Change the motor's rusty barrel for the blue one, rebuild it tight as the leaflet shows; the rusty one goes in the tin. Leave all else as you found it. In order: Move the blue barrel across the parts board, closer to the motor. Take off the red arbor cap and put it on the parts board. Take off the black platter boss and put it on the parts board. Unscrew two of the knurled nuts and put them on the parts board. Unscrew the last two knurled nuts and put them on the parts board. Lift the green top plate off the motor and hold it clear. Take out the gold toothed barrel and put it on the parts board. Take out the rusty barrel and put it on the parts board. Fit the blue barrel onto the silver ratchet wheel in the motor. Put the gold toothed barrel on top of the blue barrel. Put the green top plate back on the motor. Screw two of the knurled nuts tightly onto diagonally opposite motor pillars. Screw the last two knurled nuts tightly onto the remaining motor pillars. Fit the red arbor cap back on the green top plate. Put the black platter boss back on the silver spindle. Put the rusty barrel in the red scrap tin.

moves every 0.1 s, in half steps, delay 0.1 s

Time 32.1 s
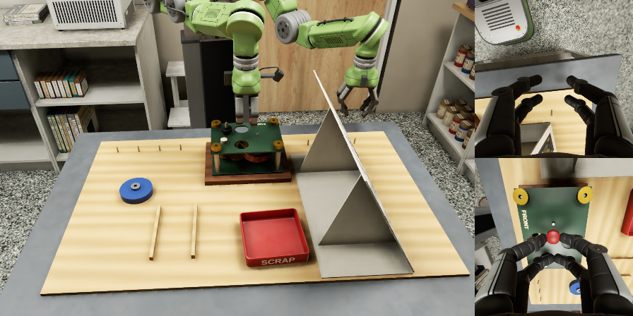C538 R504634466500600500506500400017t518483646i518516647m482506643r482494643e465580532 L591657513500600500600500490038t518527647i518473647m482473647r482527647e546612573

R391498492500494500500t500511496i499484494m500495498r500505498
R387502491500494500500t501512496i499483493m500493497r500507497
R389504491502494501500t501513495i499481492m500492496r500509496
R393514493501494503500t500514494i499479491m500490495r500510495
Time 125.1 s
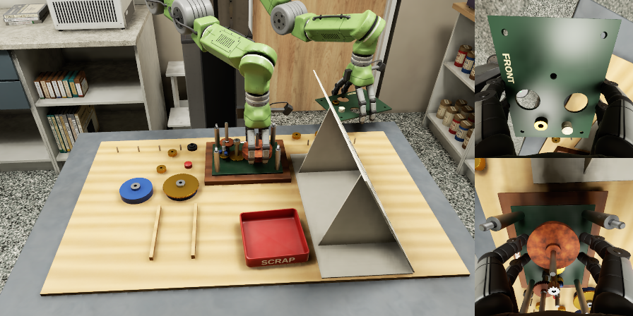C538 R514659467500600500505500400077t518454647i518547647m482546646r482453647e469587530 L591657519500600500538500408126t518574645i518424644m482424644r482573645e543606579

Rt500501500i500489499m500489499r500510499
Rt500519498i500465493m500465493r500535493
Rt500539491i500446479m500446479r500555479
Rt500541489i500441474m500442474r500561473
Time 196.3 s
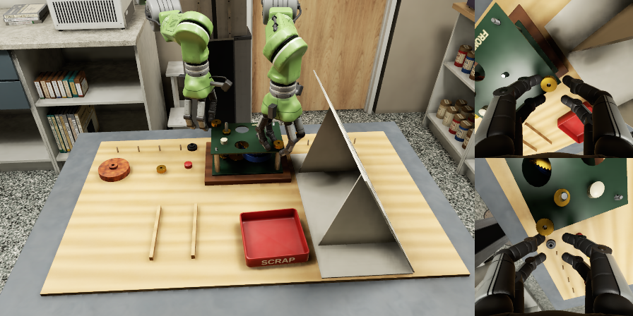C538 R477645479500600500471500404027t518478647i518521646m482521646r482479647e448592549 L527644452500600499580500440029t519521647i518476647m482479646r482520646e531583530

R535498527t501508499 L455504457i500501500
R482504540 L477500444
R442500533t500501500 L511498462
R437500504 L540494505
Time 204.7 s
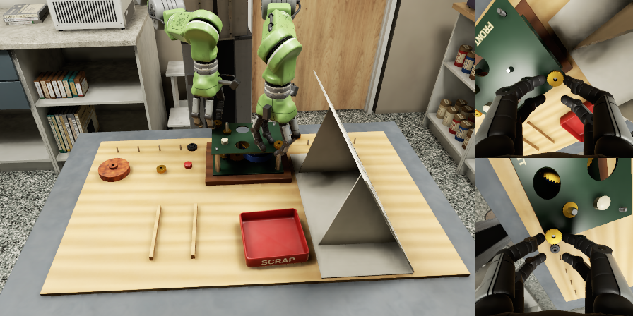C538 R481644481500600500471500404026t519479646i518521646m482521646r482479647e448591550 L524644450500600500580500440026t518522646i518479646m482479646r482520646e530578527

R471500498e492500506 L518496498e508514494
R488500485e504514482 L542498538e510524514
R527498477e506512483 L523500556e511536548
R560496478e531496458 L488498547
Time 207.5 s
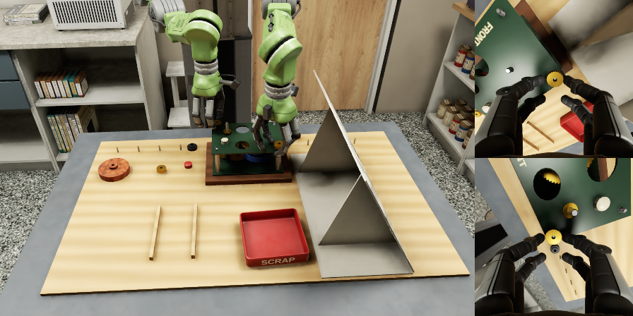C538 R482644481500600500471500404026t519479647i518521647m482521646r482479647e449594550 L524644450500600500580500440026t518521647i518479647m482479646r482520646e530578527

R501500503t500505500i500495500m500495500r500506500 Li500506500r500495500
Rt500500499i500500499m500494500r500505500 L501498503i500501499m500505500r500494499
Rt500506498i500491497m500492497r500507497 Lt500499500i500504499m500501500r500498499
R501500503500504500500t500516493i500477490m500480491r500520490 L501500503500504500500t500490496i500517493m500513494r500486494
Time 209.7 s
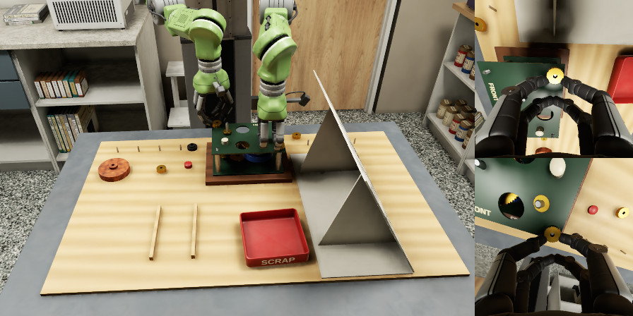C538 R484645485500600501408500461016t517483646i518515645m482506642r482496642e449588552 L521645453499600500505500400015t518517645i518486646m482494642r482504642e529583530

Ri498469483
Ri498469483
Rt501521490i498473486m500481489r500519489 Lt501483492i500528485m500519489r500481489
Rt500509497i499488496m500491496r500508496 Lt500493497i500512495m500509496r500492496
Rt500499500i500500501m500501500r500499500 Lt500501500i500500501m500499500r500501500
Rt500499500i500501500m500502500r500498500 Lt500501500i500499500m500498500r500502500
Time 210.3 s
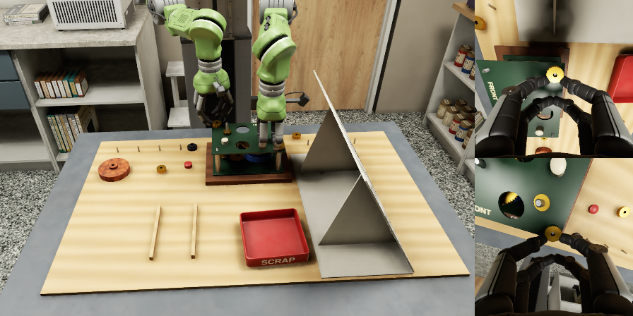C538 R484645485500600501408501461016t518483646i518515646m482506643r482495642e449588552 L521645453499600500505500400014t518516645i518486646m482494643r482505643e529583530

Rt500499500i500501500m500503500r500498500 L508500501t500502500i500499500m500497500r500502500
Rt500499500i500501499m500503500r500498500 Lt500502500i500500499m500497500r500502500
Rt500497499i500503499m500505500r500495500 Lt500504500i500497499m500495500r500505500
Rt501491499i500508499m500513502r500485502 Lt500510501i500491499m500487502r500515502
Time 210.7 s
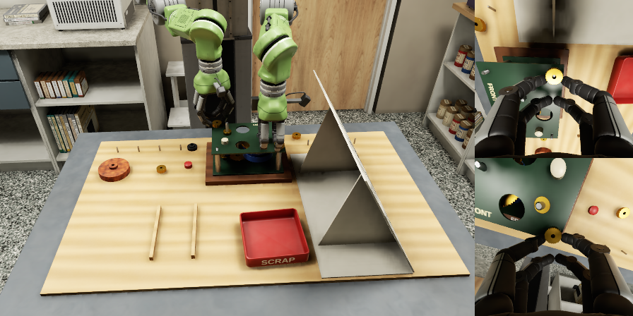C538 R484645484500600501408500462023t517480646i518519646m482509643r482492643e449588552 L521645453499600500505500400021t518519645i518482647m482490643r482508643e529583530

Rt501490500i500509500m500514503r500484503 Li500490499m500486503r500516503
Rt501495501i500506501m500512503r500487503 Lt501505501i500492500r500513503
Rt500501501i500502501r500493502 Lt501500501i500497501m500493502r500507502
R500486500r500496501 L503486503i500501500r500504501
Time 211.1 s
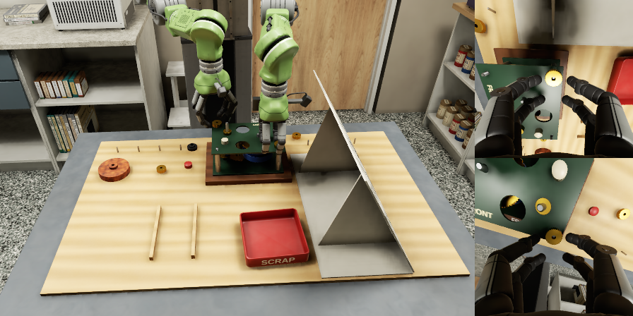C538 R484645484500600501408500461039t518471646i518526646m482522646r482478645e449588552 L522645453499600500505500400038t518528646i518473646m482478645r482522645e529583530

R501472496498500499500m500502501 L508474503501500498500i500502501
R498454495e504502489 L506464515499498497500e502488494
R487442494500496500500m500501500e503504486 L499462534499496497500i500501500
R455456476500468500500e494510479 L494474568500492500500
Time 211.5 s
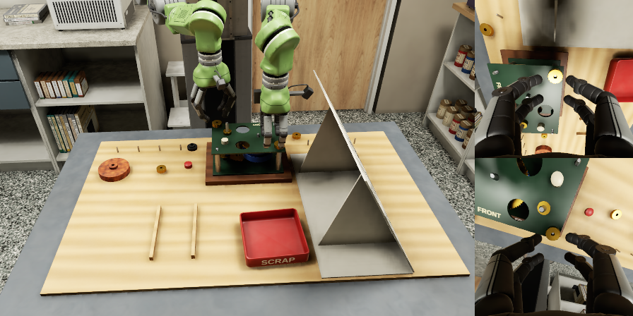C538 R484638483501600500408500461036t518474647i518526647m482526647r482474646e449588552 L523639455500600500506500400036t519526647i518474647m482475646r482526646e529582531

R419482458500436500500e486520468 L491488594500486500500e502506539
R401516449499422502500e489516477 L497500609502484501500e504526592
R401536443499422502500e486504485 L507500610500484500500e509530598
R410558448499428502500e487498483 L533502602502484501500e516534588
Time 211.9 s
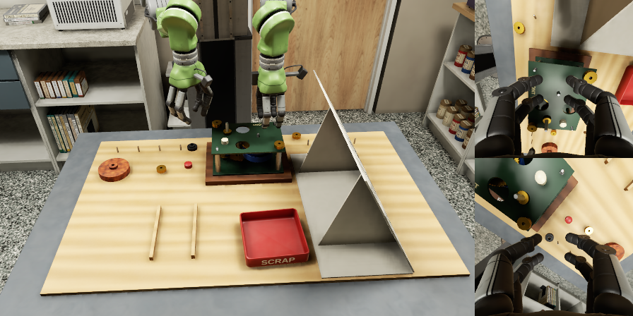C538 R467636474500600500434500425036t518474647i518526647m482526646r482474646e446590547 L522637474500600499516499401036t519526647i518474646m482475646r482526646e530585548

R419570451500436500500e487498487 L561504588504484501500e522536571
R427574454498442499500e488496485 L574522574504484499500e522538560
R435570456497446501500 L575544559504486499500
R445558462497454501500 L556568540504490499500
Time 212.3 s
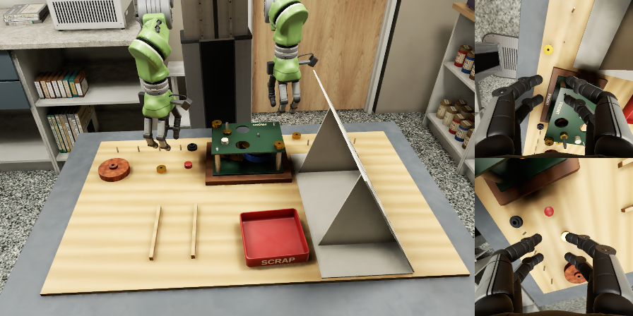C538 R450651463501600501475501403036t518474647i518526647m482526646r482474646e441589540 L534640491500600499527499404036t519526647i518474646m482475646r482526646e533594566

R459546471497464501500 L534582524502494501500
R475528485497480501500 L515578512
R491510497 L504562506
Re501556504 L501536504
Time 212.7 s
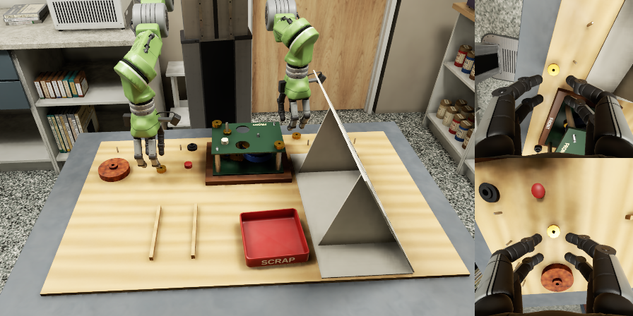C538 R443659458500600501497501400036t518474647i518526647m482526646r482474646e439593535 L541656495499600500531501405036t519526647i518474646m482475646r482526646e535602571

hold
hold
hold
hold
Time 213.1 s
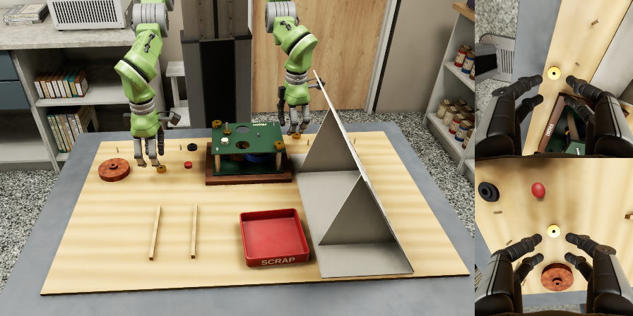C538 R443659458500600500496500400036t518474647i518526647m482526646r482474646e439593535 L541659495500600500531500405036t519526647i518474646m482475646r482526646e535604572

R499522502t500501500i500498500m500499500r500501500e501498498 L501522503t500498500i500502500m500502500r500498500e500498500
R501542503t500507498i500490498m500491498r500509498 L503542503t500492497i500511497m500510497r500490497
R501542503t500501500i500498500m500499500r500501500 L502544505t500496499i500505499m500504499r500495499
R501530503 L501530503t500501501i500499501m500498501r500501501
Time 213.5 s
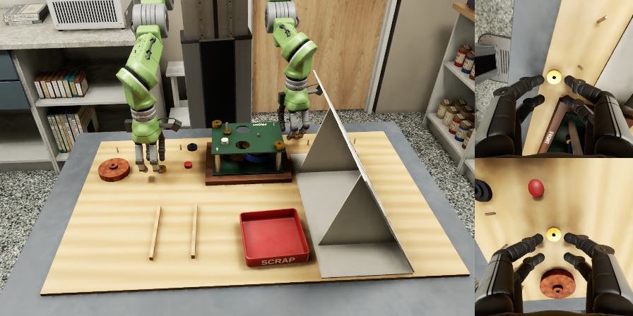C538 R443665458500600501496501400028t518478646i518522646m482522646r482478645e439593535 L541665495500600501531501405026t519522645i518480645m482479645r482521645e535604572

R501514503i500504501 L499514502t500504502m500495502
Li500495501
Lt500501500i500498500
R499500502
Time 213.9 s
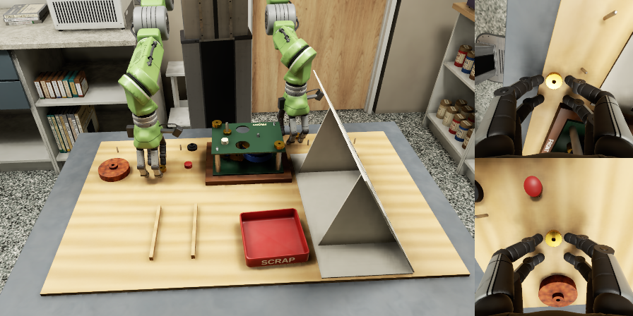C538 R443668458500600500496500400033t518476647i518524647m482524646r482476646e439595535 L541668495500600500531500405032t519524647i518476647m482476647r482524647e535606573

hold
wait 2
Rt500505500i500494500m500495500r500504500 Lt500494500i500505500m500506500r500495500
Rt500510500i500490500m500489500r500510500 Lt500489500i500511500m500510500
Rt500505499i500492498m500493499r500507499 Lt500494500i500510500m500505500r500494500
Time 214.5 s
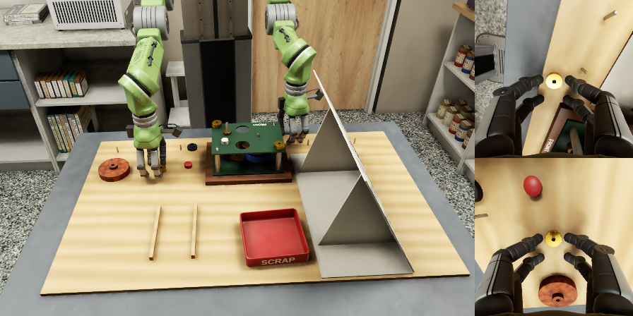C538 R443668458500600500496500400032t518476647i518524647m482524646r482476646e439595535 L541668495500600500531500405031t519524647i518476647m482477647r482523647e535606573

Rt500517493i500475489m500476490r500524490 Lt500499500i500505500m500505500r500494500
Rt500529484i500458474m500462476r500538476 L501500503i500500499m500503500r500494500
Rt500537476i500451463m500457466r500543467 Lt500482493i500522490m500521491r500480491
Rt500536477i500452465m500467474r500533475 Lt500468484i500541476m500538477r500464477
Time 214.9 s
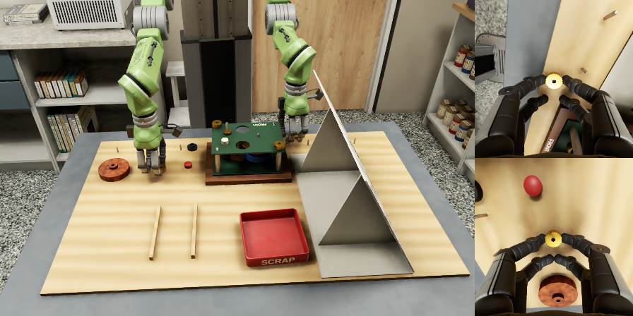C538 R443668458500600500496500400019t518482646i518517645m482505641r482494640e439595535 L541668496500600500531500405023t519520647i518481647m482484647r482516647e535606573

Rt500537477i500451464m500466474r500534475 Lt500460475i500551462m500544464r500457465
R501492503 L499494502t500465478i500549466m500533474r500467475
R501482503 L499484502t500467480i500547469m500531478r500470479
R501472503 L499474502t499468482i500546471m500529480r500471481
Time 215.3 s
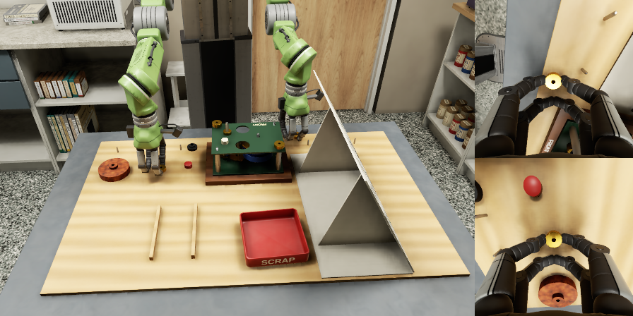C538 R443668458500600500496500400018t518484645i518517645m482505640r482495640e439595535 L541668495500600500531500405018t519516646i518482646m482496641r482505641e535606573

R504460501 L499466502
R522446497500486500500 L499450502
R546434488500462500500 L499430502
R567426483500446500500 L494414498502498501500t501469483i500545472m500529480r500472481
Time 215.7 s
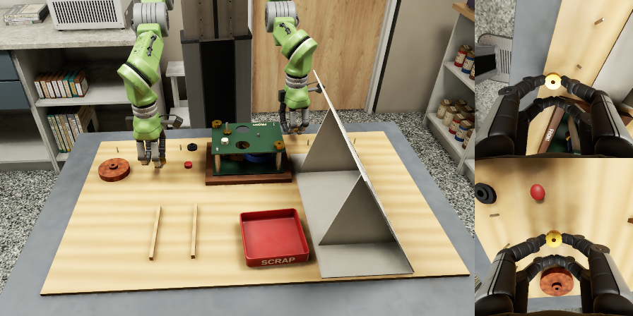C538 R445660458500600500500500400018t518484645i518517645m482505640r482496640e439592535 L541660495500600500531500405018t518515646i518481646m482496641r482505641e535603573

R576420482500442500500 L484406490502494501500m500528481
R583424480500438500500 L468416476503488499500t501470484i500545473r500472482e494462462
R590432478500432500500 L447436458500480500500i500544473e489470446
R594450477502430501500 L437462444500474500500
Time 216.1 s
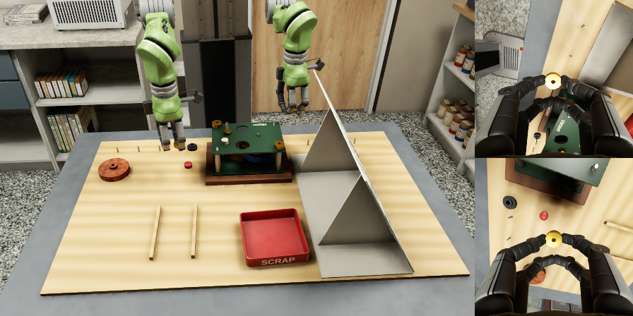C538 R461644454500600500541500409018t518484645i518517645m482505640r482496640e446585530 L538642493500600500535500406018t519516646i518481646m482496641r482505641e535595569

R598470479503430499500 L438482441500474500500
R584492484501440498500 L450498449500480500500i500544474m500527482r500473483
R560508491499458497500 L464508464499484502500
R535512497498476499500 L479510482
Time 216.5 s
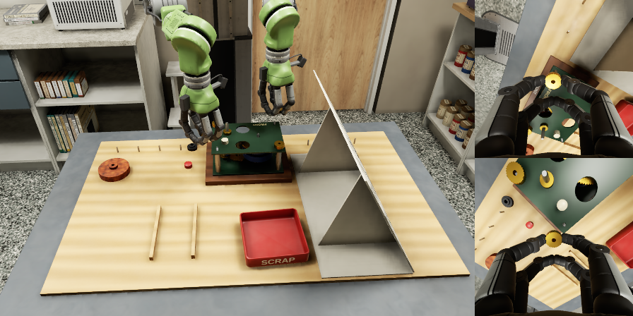C538 R481637449499600501580501439018t518484645i518517645m482505640r482496640e455579522 L525638481500600501551500414018t519516646i518481646m482496641r482505642e531590556

R514504503 L489504496t499471485i500543474m500527483r500474483
L497500503498500499500
hold
L499498502t500472485i500542475m500526483r500475484
